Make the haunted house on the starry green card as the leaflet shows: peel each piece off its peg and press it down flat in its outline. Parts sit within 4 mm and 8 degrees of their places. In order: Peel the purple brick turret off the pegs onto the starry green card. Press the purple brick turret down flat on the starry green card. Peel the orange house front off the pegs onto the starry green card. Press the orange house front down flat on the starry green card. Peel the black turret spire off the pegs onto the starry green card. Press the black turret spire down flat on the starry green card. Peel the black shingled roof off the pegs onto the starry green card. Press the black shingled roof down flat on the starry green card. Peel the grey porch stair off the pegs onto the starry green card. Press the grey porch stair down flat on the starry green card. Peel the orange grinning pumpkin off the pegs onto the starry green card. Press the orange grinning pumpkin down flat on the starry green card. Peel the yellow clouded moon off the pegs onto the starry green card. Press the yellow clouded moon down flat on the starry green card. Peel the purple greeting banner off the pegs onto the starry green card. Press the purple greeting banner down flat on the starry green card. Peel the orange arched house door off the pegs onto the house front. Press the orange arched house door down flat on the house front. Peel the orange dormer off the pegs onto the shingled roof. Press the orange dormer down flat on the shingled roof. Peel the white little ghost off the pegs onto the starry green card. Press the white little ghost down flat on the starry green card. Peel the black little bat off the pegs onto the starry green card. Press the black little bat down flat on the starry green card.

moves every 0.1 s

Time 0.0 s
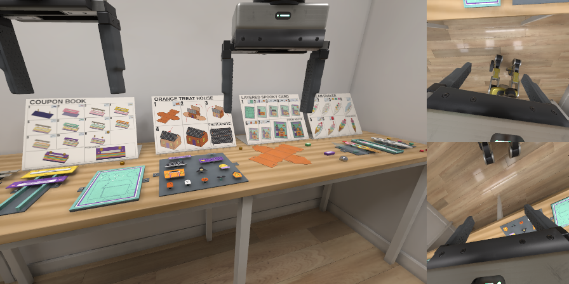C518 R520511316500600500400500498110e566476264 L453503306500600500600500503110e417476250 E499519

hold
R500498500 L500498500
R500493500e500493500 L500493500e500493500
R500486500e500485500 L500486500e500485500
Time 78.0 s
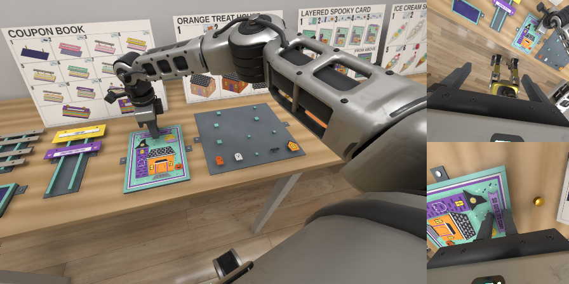C548 R451601348500600500474500597023e518528326 L423492281500600500589500547110e415465215 E473548

R499493501
R500493500
R501497499
R501499500
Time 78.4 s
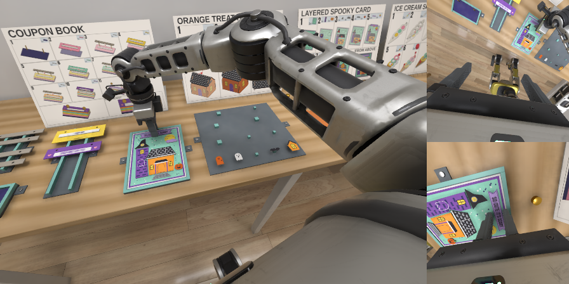C548 R451599348500600500474500597023e518527326 L423492281500600500589500547110e415465215 E473548

hold
R500500500500500500477
hold
hold
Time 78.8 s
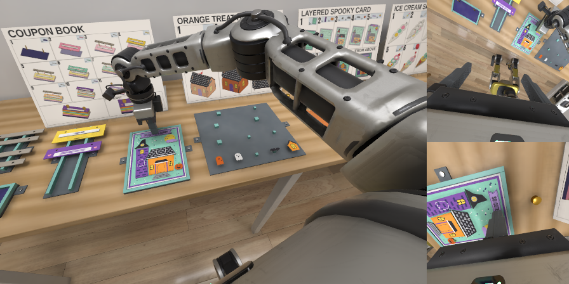C548 R451599348500600500474500597000e518527326 L423492281500600500589500547110e415465215 E473548

hold
R500502500
R500505500
R500507500
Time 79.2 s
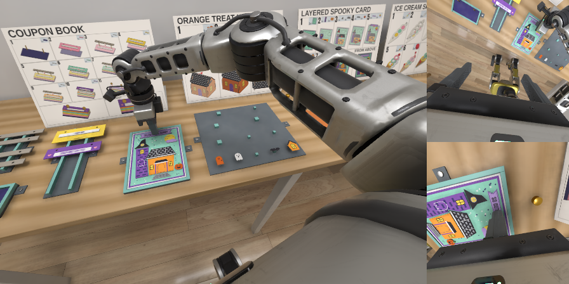C548 R451600348500600500474500597000e518528326 L423492281500600500589500547110e415465215 E473548

R500506500
R500504500
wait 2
R500499500
R501494499
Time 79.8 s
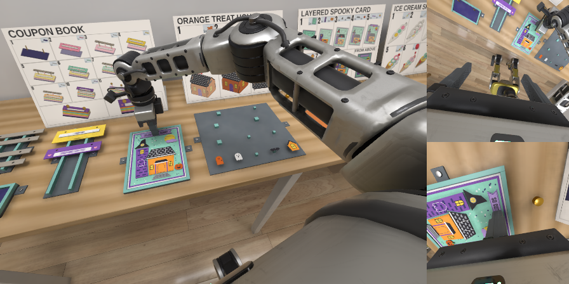C548 R451601348500600500474500597000e518528326 L423492281500600500589500547110e415465215 E473548

R507489496
R516487492500501500540e520483506
R527488487
R535489481499500500500
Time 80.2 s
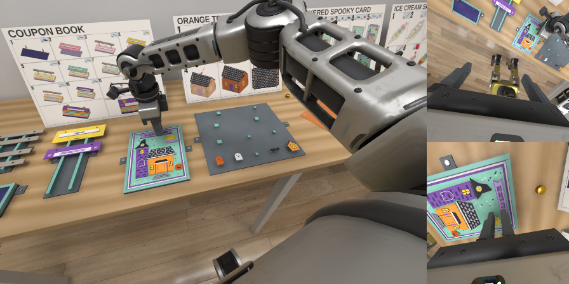C548 R458596344500600501475499597030e526522329 L423492281500600500589500547110e415465215 E473548

R541491477
R544492476
R545495476
R546497476
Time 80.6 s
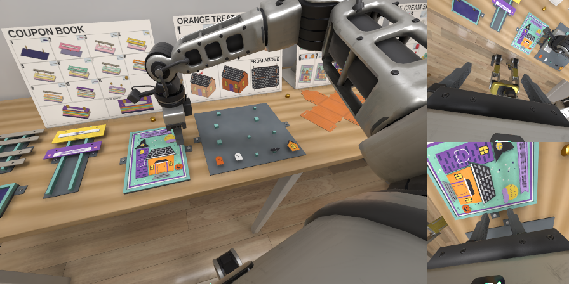C548 R476593334499600500474500597040e545516331 L423492281500600500589500547110e415465215 E473548

R546499475
R545500476e541494494
R541502478
R535503481
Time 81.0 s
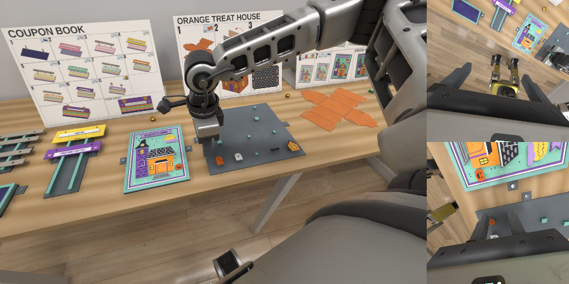C548 R495593324499600500475500597040e564514329 L423492281500600500589500547110e415465215 E473548

R527504486
R518504491
R509503495
hold
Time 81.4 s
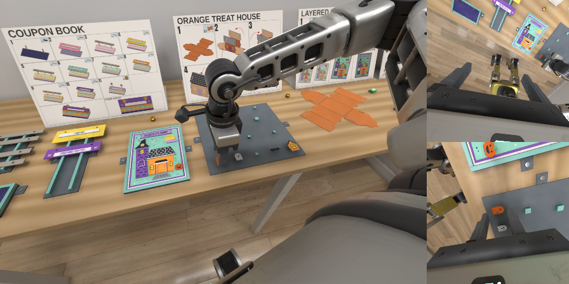C548 R504594320500600500475500597040e572515327 L423492281500600500589500547110e415465215 E473548

hold
hold
R500507500
R500514500
R500514500
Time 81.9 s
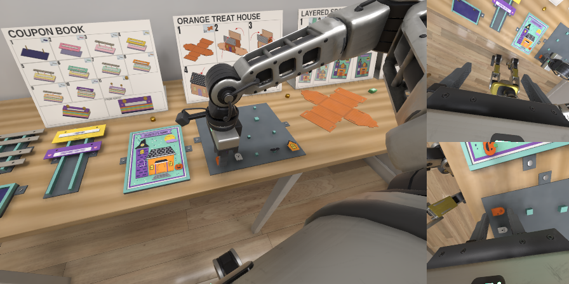C548 R504597320500600500475500597040e571517327 L423492281500600500589500547110e415465215 E473548

R500510500
R500505500
hold
hold
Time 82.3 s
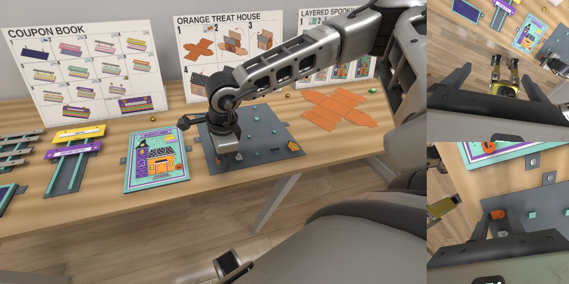C548 R504600320500600500475500597040e570518328 L423492281500600500589500547110e415465215 E473548

R500500500500501500460
hold
R500500500500500500500
hold
hold
